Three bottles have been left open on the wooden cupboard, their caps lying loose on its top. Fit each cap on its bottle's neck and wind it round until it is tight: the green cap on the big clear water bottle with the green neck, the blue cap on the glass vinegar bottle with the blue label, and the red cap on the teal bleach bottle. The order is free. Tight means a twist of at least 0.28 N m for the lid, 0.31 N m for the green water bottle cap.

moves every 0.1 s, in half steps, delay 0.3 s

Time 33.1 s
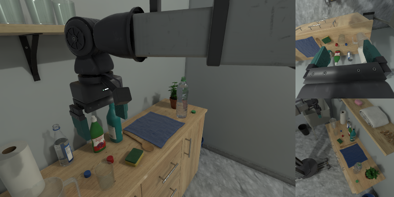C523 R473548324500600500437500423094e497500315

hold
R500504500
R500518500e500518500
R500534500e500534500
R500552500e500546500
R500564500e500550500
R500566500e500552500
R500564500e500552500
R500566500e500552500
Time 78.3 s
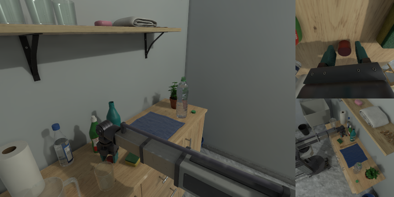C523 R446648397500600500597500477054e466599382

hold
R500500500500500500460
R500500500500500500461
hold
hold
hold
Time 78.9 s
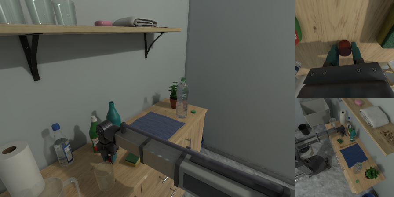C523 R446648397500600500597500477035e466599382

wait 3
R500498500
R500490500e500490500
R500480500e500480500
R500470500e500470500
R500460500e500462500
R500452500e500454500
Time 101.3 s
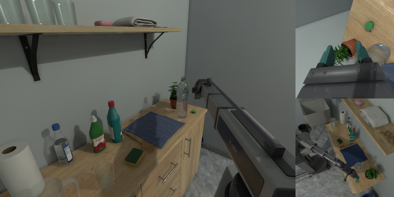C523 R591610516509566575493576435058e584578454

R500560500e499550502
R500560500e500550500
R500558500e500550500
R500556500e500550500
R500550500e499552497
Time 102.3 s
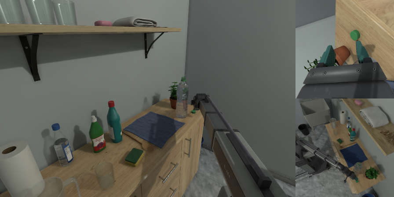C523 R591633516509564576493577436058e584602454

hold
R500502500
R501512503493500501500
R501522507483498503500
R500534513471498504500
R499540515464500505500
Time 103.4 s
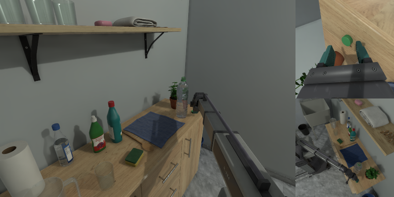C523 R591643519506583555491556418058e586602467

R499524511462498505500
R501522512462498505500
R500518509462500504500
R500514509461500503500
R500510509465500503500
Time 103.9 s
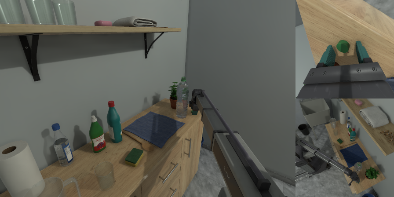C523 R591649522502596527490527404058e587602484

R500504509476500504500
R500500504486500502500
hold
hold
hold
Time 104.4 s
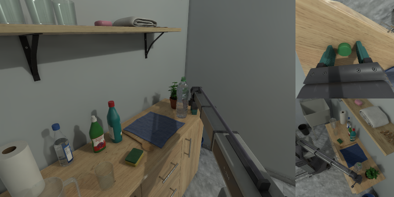C523 R591651523500600501490501401058e588602498

R500500500500500500460
R500500500500500500460
R500500500500500500460
hold
R500500500500500500460
R500500500500500500460
R500500500500500500464
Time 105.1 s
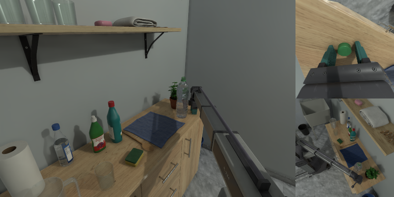C523 R591651523500600500490500401044e588602498

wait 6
R500498500
R500492500
R500484500e500484500
R500476500e500476500
R500466500e500466500
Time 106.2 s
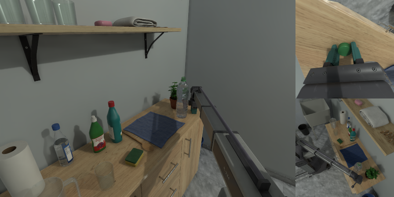C523 R591651523500600500490500401035e588602498

R500458500e500458500
R500448500e500452500
R500442500e500450500
R500434500e500448500
R500434500e500450500
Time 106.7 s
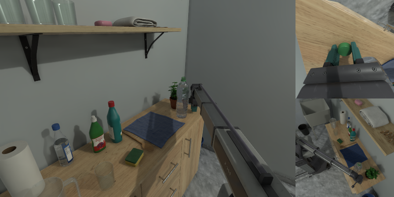C523 R591644523500600500490500401035e588594498

R500438500e500450500
R500436500e500450500
R500436500e500450500
R500434500e500450500
R500434500e500450500
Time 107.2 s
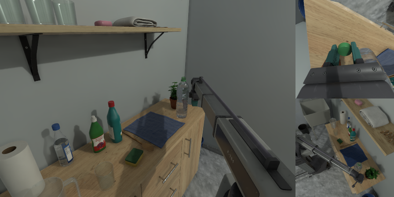C523 R591631523500600500490500401035e588581498

R500434500e500448500
R500434500e500450500
R500434500e500450500
R500436500e500448500
R500436500e500448500
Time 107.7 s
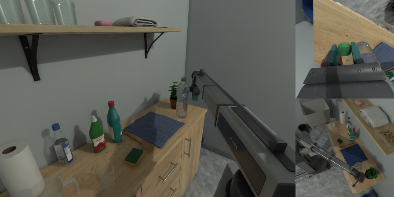C523 R591619523500600500490500401035e588569498

R500436500e500448500
R500436500e500450500
R500436500e500448500
R500434500e500448500
R500436500e500448500
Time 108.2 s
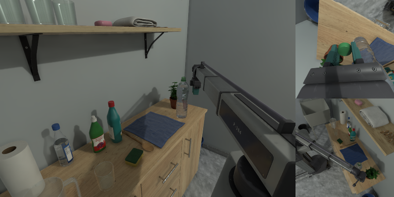C523 R591606523500600500490500401035e588556498

R500438500e500450500
R500436500e500450500
R500438500e500450500
R500436500e500448500
R500436500e500450500
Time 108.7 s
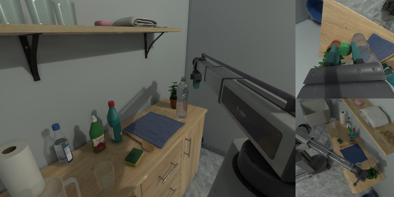C523 R591594523500600500490500401035e588544498

R500436500e500450500
R500436500e500450500
R500440500e500450500
R500446500e500450500
R500456500e500456500
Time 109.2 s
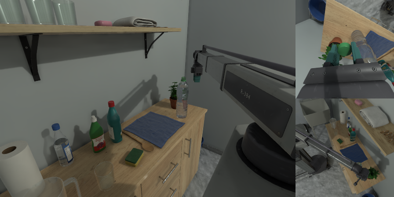C523 R591581523500600500490500401035e588531498

R502470501e500470500
R502484501e500484500
hold
R500498500
hold
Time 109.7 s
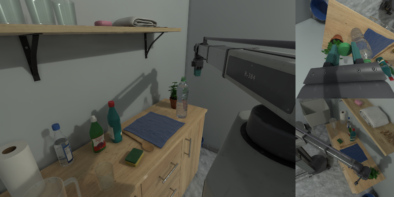C523 R591571523500600500490500401035e589522498

hold
R493498492512486499500
R485496486522470495500
R477492475536450491500
R472488471543440486500
R468484466545432482500
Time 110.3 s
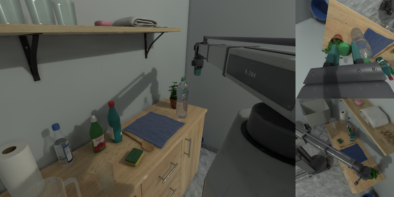C523 R591571523500600504495504400035e587522494

R463478462543432477500
R457476456538430472500
R451476451533430470500
R441482444520428468500
R433490438511426465500
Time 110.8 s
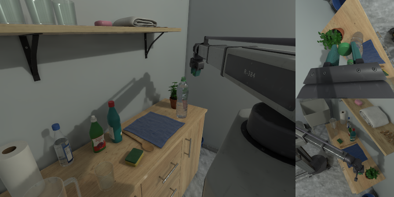C523 R583567515503593537546532417035e579522469

R428500442497424465500
R429508454487428467500
R447512472486444475500
R466510488487462485500
R487506496495480493500
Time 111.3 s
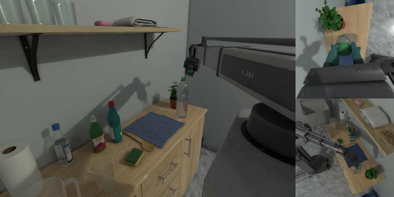C523 R568564502500588548591520463035e567522453

hold
hold
hold
R499504511493502501500
R501510521485502499500
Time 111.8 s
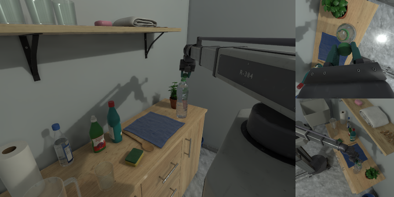C523 R562566499499590543598509485035e564522453

R500514531478500500500
R500514531476500499500
R499510529480500499500
R499506524485500499500
R498504517491500500500
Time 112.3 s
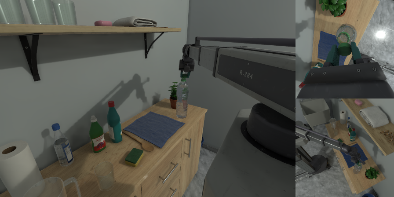C523 R562568504499595532598507483035e564522463

R500502513494500499500
R500502509496500500500
R499500506496500500500
R498502504493500501500
R499504502489500499500
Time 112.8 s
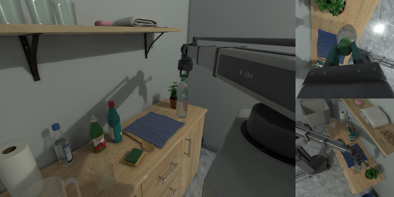C523 R562569508499597524598505483035e563522471

R500506500485500499500
R500506500480500499500
R500504500478500500500
R500504500478500500500
R499504502480500499500
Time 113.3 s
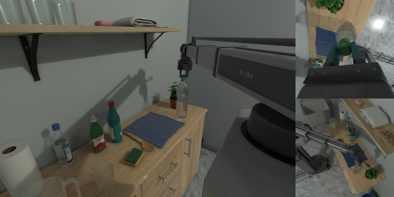C523 R562570508500599514598503482035e563522476

R500502500487500500500
hold
R500500500497500501500
hold
hold
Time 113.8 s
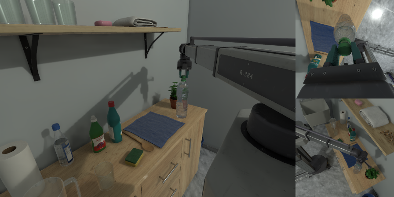C523 R562571508500600501598500482035e563522483

hold
R499506502
R499512502
R499514502
hold
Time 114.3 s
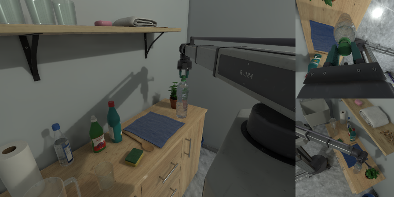C523 R562571508500600500598500482035e563522483

hold
hold
R499504502500546500500
R499504502500592500500
R499504502500622500500
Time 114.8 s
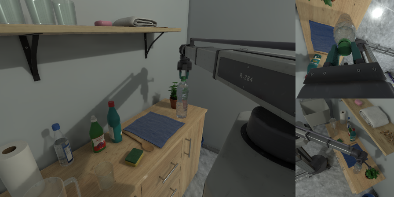C523 R562572508500600500598500482035e563524483

R499502502500626500500
R499502502500628500500
R499502502500628500500
R499502502500628500500
R499502502500628500500
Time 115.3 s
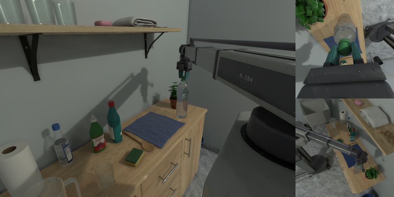C523 R562572508500600500550500413035e563524483

R499502502500628500500
R500502500500628500500
R500502500500628500500
R500502500500620500500
R499502502500582500500
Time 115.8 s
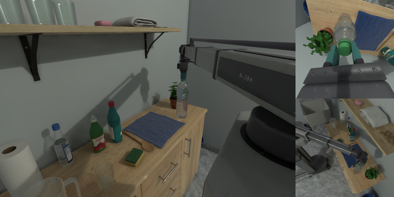C523 R562572508500600500451500413035e563524483

R500502500500538500500
hold
hold
hold
hold
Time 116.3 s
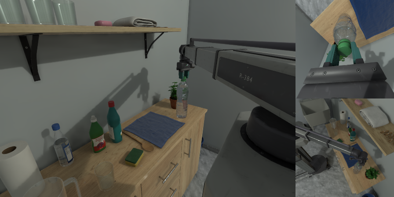C523 R562572508500600500412500453035e563524483

hold
R500504500
hold
hold
hold
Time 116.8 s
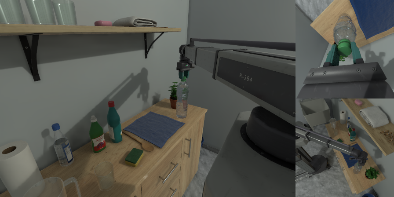C523 R562572508500600500412500453035e563524483

R499504502500546500500
R499504502499592502500
R499504502499622502500
R499504502499626502500
R499504502498626499500
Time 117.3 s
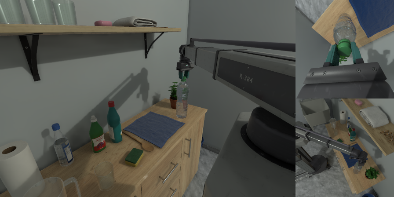C523 R562572508500600501403500477035e563524483

R499504502500626500500
R499504502499628502500
R499502502499628502500
R499502502499626502500
R497502501500626500500
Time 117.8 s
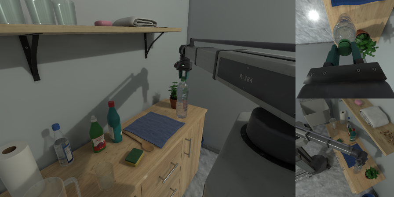C523 R562573508500600501430500571035e563524483

R497502501500628500500
R497502501500628500500
R499502502499626502500
R499502502499626502500
R499502502500626500500
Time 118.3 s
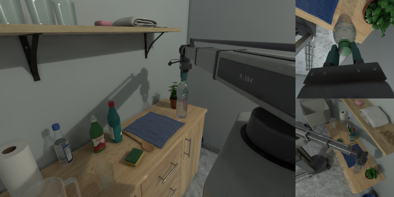C523 R563573508500600500525500597035e563524483

R499502502500620500511
R497502501500582500500
hold
R499500502500510500500
R500498500500496500500
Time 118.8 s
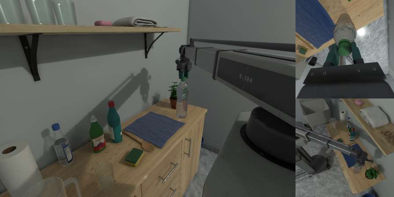C523 R562573508500600500593500538039e563524483

R500500500500466500500
R500500500500432500500
R500500500500410500500
R501500498500404500500
R500500500500402500500
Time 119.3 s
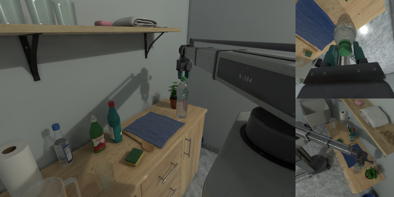C523 R562573508500600500586500552046e563524483

R500500500500408500500
R500500500500438500500
hold
hold
R500500500500500500460
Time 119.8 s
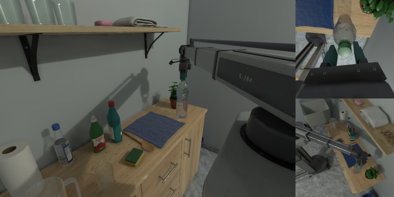C523 R562573508500600500530500595046e563524483

R500500500500500500460
R500500500500500500460
hold
R500500500500500500460
R500500500500500500465
hold
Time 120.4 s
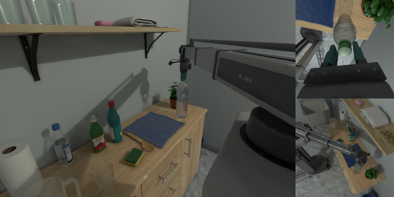C523 R562573508500600500528500596035e563524483

hold
R500502500
R500504500
R500506500
hold
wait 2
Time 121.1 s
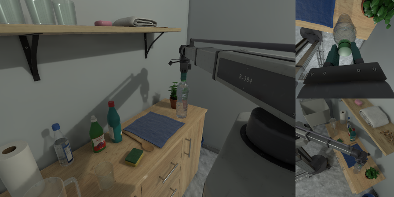C523 R562573508500600501528499596035e563525483

R500506504497536501500
R499506506499570502500
R499506506499594502500
R499506506499592502500
R500506504500564500500
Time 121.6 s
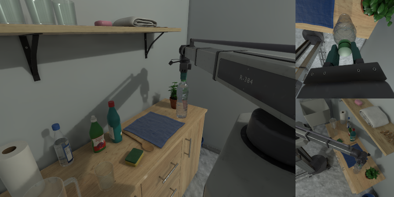C523 R562573508500600500546500589035e563525483

hold
hold
hold
R499504506
R498504508499506502500
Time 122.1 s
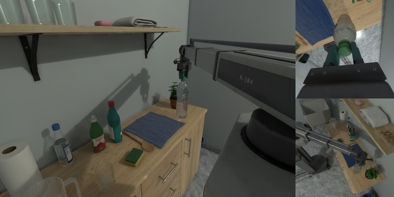C523 R562573508500600500579500562035e563525484

R498504508499518502500
R498504508500530500500
R501504507500526500500
hold
hold
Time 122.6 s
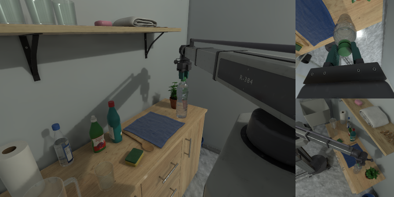C523 R562573508500600500584500555035e563525484

hold
R500504504500500500500
hold
hold
hold
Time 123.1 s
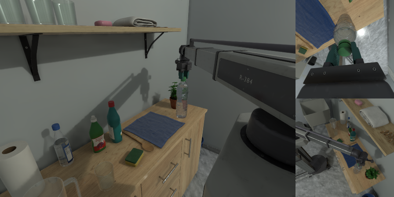C523 R562573508500600500586500551035e563525484

R500504504500500500524
hold
hold
hold
hold
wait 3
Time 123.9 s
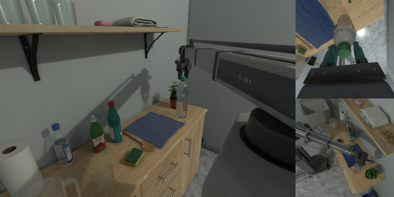C523 R562574509500600500586500551055e563525484

hold
hold
R502500501512504499500
R502498501527504500500
R501492498542502501500
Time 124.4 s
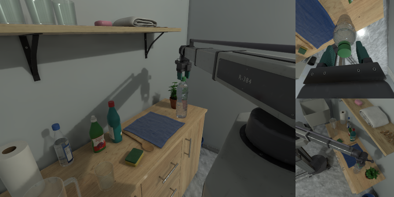C523 R562574509500600500586500551059e563525484

R499484497551500501500
R498476495555498501500
R496466489557498502500
R493458479558498500500
R488450465558496500500
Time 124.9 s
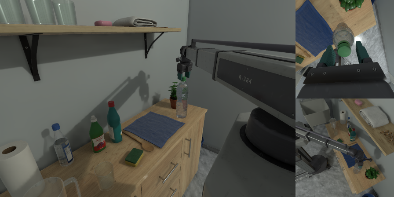C523 R562572509500596527587487548059e563525469

R484448443552494499500
R482450420547494499500
R493458398537498503500
R507468392527504504500
R520482414515506505500
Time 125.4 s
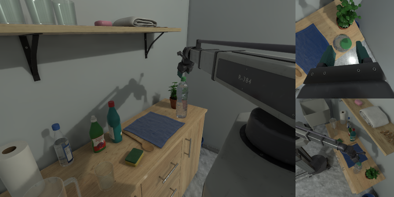C523 R560562501498576565585467541059e562525441

R524492447508506502500
R518498478
hold
hold
hold
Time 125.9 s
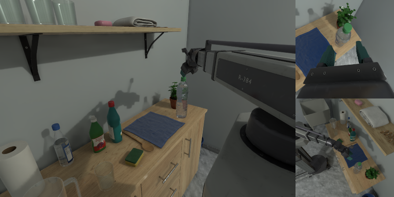C523 R562556482498564577587463532059e564525419

hold
hold
hold
hold
hold
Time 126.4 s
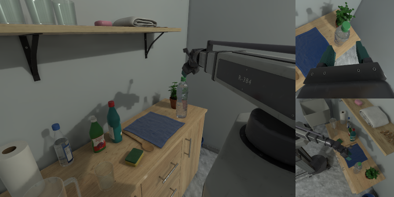C523 R563556481499564577587463532059e564525419

hold
hold
hold
hold
hold
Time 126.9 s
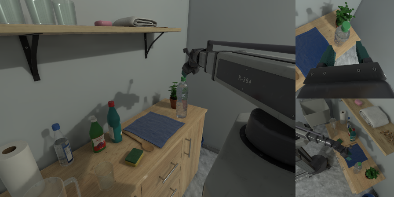C523 R563556481499564577587463532059e564525419

done
